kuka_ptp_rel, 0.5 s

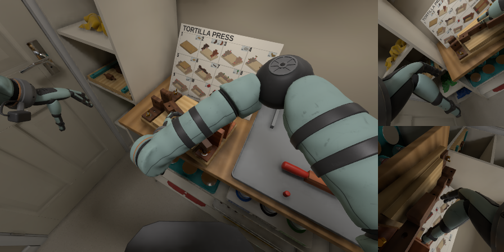R joints 106 13 -99 106 95 -141 116, 452 15 109, 47 -73 -49, 83 55 -2, 81, tips 12 -11 103, 20 89 104, 5 90 105. L joints 53 110 -47 127 105 -49 34, 433 339 178, 1 0 -100, -93 36 -1, 81, tips 13 10 103, 20 -88 105, 5 -90 105. Torso joints 239. Base. Camera 141 4 507, 61 1 -79, 1 -100 0

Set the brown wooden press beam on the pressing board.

R: PTP_REL {A1 -4.93, A2 -1.98, A3 -1.70, A4 -2.85, A5 -4.74, A6 0.24, A7 -0.14}
L: PTP_REL {A1 -0.14, A2 -0.18, A3 -0.13, A4 -0.04, A5 -0.32, A6 0.11, A7 0.07}
SET_torso({t1 1.2})
